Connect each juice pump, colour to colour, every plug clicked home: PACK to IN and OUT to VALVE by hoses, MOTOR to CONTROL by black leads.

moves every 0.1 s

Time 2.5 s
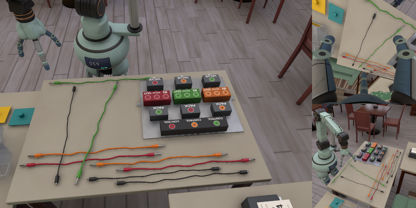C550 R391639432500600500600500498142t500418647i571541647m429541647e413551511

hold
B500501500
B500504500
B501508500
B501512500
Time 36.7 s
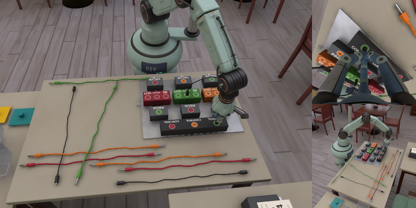C550 R570695400506599512405510471000t500495648i502504647m492505647e530588456

R501505501t500493499i509502499m497502499
R501500501t500488499i513504500m493504500
R501493500t500488500i511504501m493505501
R501485500m492504501
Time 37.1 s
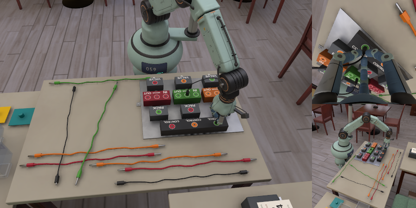C550 R570694400506599513405509471014t500484646i512507646m487508646e530587456

R500474500t500498500m497502500
R500465500m499500500
R500460500499497498500t500501500
R500460500499494495500m501499500
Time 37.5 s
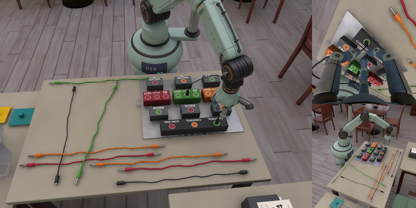C550 R570680400507599512405510469020t500482647i515509647m484509647e528580461

R499464498497489491500
R499472494495485487500
R501484483493481485500
R504495471491479483500
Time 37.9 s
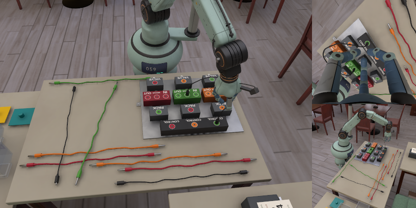C550 R571667396522597508418523448019t500482646i515509647m485509646e522575464

R505509466490479484500
R505518465489478484500
R505524467487479485500
R505526467485480486500
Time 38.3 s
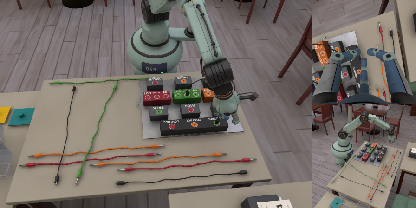C550 R573672383541591504442530424019t500482646i515509647m485509646e520584455

R504526468483480487500
R504527469482481488500
R505528470481482490500
R505529470479483490500
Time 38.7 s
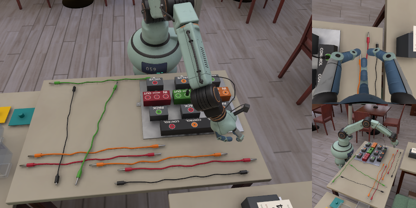C550 R576684367559581496475513404019t500482646i515509647m485509646e518597445

R505528471477484491500
R505528471476485493500
R505527473477487495500
R505526476478489496500
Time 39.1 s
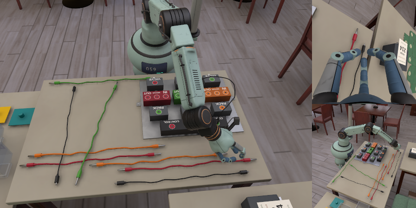C550 R578694356568572486496485401019t500482646i515509647m485509646e517612438

R504525481482491497500
R503524486487494498500
R501521492493497499500
R501516496
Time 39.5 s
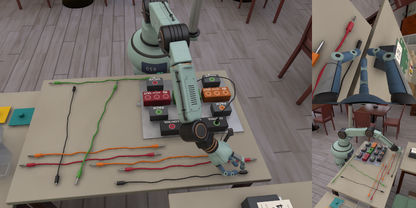C550 R580706348573565479506462408019t500482646i515509647m485509646e517624435

R501509499
hold
hold
hold
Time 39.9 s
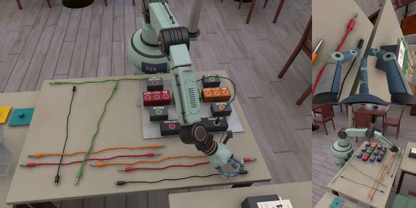C550 R580708347573564478506462408019t500482646i515509647m485509646e517626435

R504506500
R507512501500501500500
R507513501
R504511501
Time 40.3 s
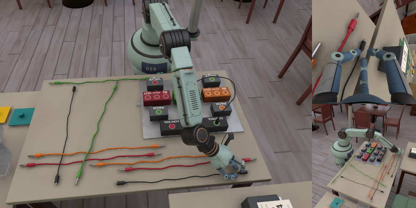C550 R583712348573564478505462408019t500482646i515509647m485509646e519628434

R502509500
R500507500
R500504500
hold
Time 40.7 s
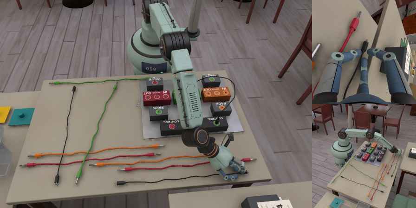C550 R583714348573564478505462408018t500484646i515509647m485509646e519631434

Rt500498501
Rt500497501m499500500
Rt500502501i495497499m503497500
Rt500503501
Rt500503501i495497500m503497500
Rt500503501i496498500m504497500
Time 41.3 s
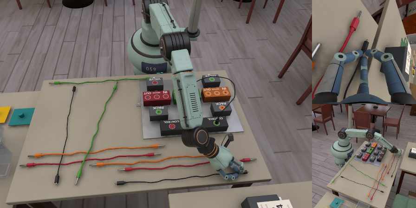C550 R583714348573564478505462408008t500489646i510506647m489507646e519631434

Rt500503500i496498500
Rt500504500i496497500m504497500
Rt500504500i496497500m504497500
Rt500504500i496497500m505497500
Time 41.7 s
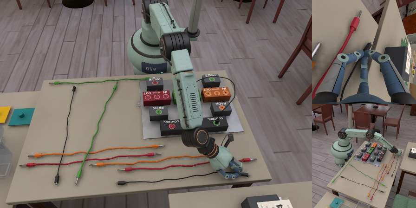C550 R583714348573564478505462408002t500491647i507504647m491506647e519631434

Rt500505500i495497499m505496499
Rt500506500i494496499m506496499
Rt500507499m503498498
Rt500506497i493495496m508495496
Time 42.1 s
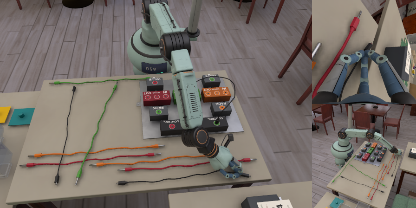C550 R583714348573564478505462408000t500493649i506504649m492506649e519631434

Rt500513493i484490490m517489490
Rt500510494i487491491m514490492
R500502500t500510495i488492493m512492493
R500504500
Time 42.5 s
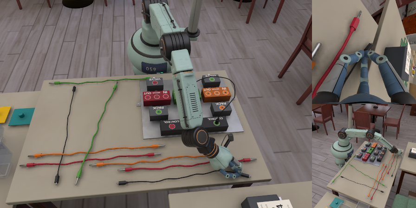C550 R583714348573564478505462408000t500494648i504504648m493505649e519631434

hold
R500504500
hold
hold
hold
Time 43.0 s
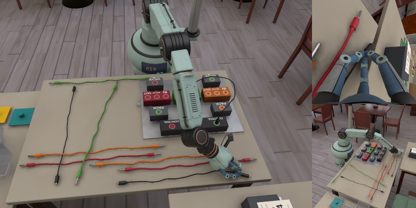C550 R583714348574564478505462408000t500494648i504504649m493505649e519631434

R501500500
R501496500
R500492500
R500487500
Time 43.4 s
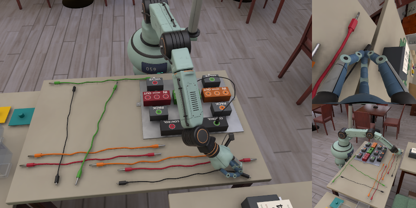C550 R583712348573564478505462408000t500494648i504504648m493505649e519629434

R500484500
R500482500
R500488500
hold
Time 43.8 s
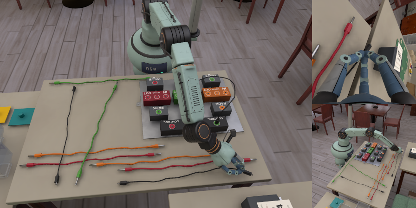C550 R583706348573564478505462408000t500494648i504504649m493505649e519624435

hold
hold
R494487509501497504500
R487474518503493510500
R483465525504491515500
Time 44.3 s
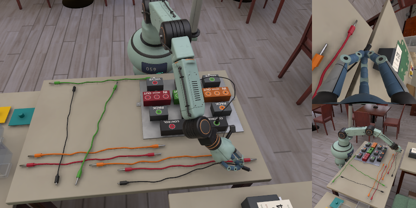C550 R580701351570570482512464407000t500494648i504504648m493505649e518617437

R481465529505490519500
R480464532505490522500
R478466533505491523500
R478467534504492525500
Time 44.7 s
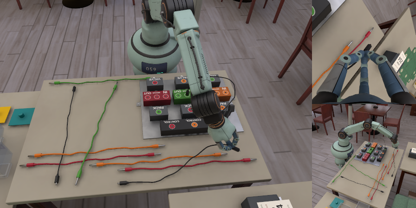C550 R572688363551586494531475408000t500494648i504504648m493505649e519598445

R478469535503492527500
R477472537503493528500
R476475538502494529500
R475480540501494531500
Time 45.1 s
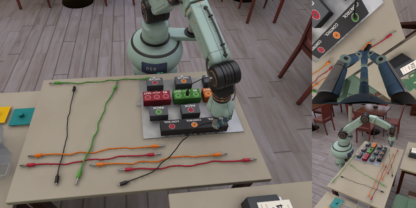C550 R561676379515599500547493412000t500494648i504504648m493505649e523583456

R476486540500494531500
R478499537500493531500
R481512531501493531500
R488522520500493527500
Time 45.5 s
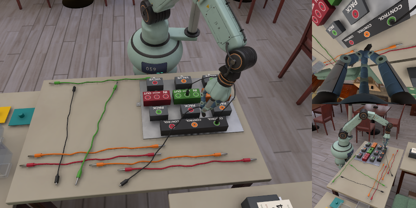C550 R548674397465594499553519418000t500494648i504504649m493505649e529578464

R496527510499493523500
R499528504500494517500
R500526501500496510500
R500521500500499505500
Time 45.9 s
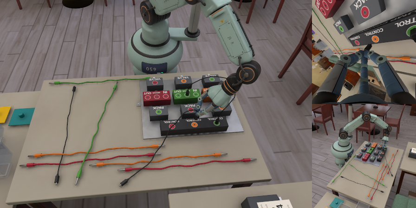C550 R547686399443582494554532422000t500494648i504504649m493505649e538587460

R500515501
hold
R500502500
hold
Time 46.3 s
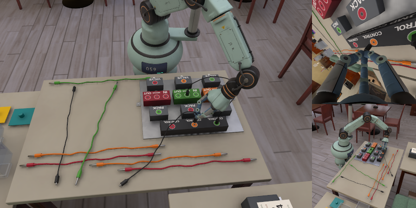C550 R547689399442581494553533422000t500494648i504504649m493505649e540590459

hold
hold
R501502500
R502505500
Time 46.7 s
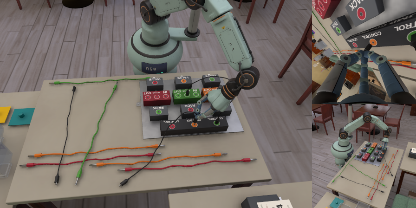C550 R547690399442581494553533422000t500494648i504504649m493505649e540590459

R501506500
R500505500
R500503500
R500502500
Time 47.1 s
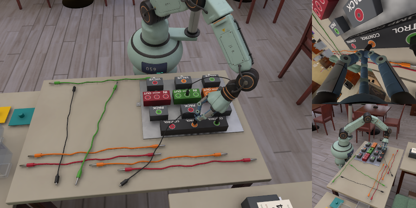C550 R547692399442581494553533422000t500494648i504504649m493505649e540591458

R500502500
R500502500
R500502500m512492493
R500503500
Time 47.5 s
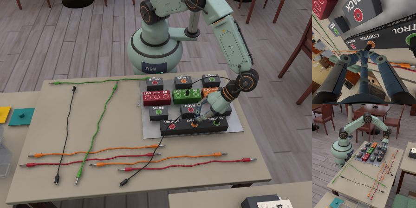C550 R547693399442581494553533422000t500494648i504504649m493505649e541591458

R500504500
R500504500
R500504500
hold
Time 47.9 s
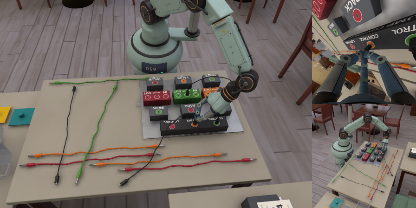C550 R547694399442581494553533422000t500494648i503504648m493505649e541592458

hold
R498502500500500493500
R497501500501500486500
R495500500502500484500
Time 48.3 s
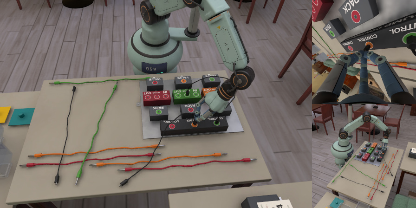C550 R547693399452588495557526422000t500494648i503503648m493504649e537588459

R495501499502500484500
R496501499502500483500
R497501500502500483500
R496501500502500483500
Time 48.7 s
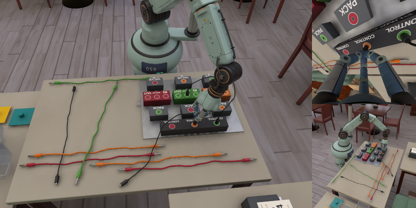C550 R546693399472596497562516423000t500493648i504504649m493504649e529581460

R496501500502500484500t500511494i488492492m514493492
R497502499501500490500t500512494i487491491m515492491
Rt500513493i486490490m516491490
R501502500t500514493i485490490m517491490
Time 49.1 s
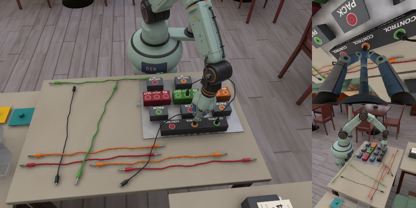C550 R545693399486599498563508423000t500494648i504504648m493504649e524578461

Rt500515492i484489489m518490489
Ri483488488m519490488
R500503500
R500506499i483489488
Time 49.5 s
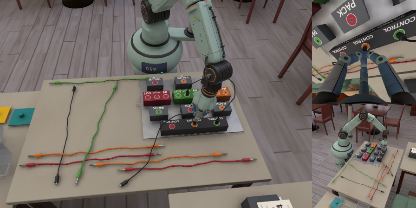C550 R545693399486599498563508423000t500494648i504504648m493504649e524578461

R501509499t500513493i485490490m517491490
R501512499t500509495i490493493m512494493
R500515500
R500517500
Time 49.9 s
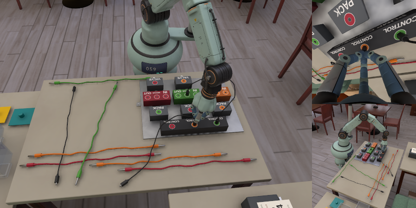C550 R546695399486599498563507423000t500494647i503504648m493504648e524579460

R500516501i491492494
R500516500
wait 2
R499511500t500507497i493493495m510494495
R499507500t500500498i501498497m503499497
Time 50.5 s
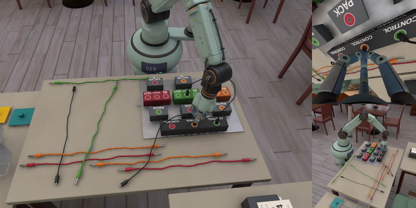C550 R546695399486599498563507423000t500494647i503504648m493504648e524580460

R500504500t500491500i509503499m495503499
R500500500t500489500i512504499m492505499
R499493500t500488501m491505500
R499486500t500494500m493504500
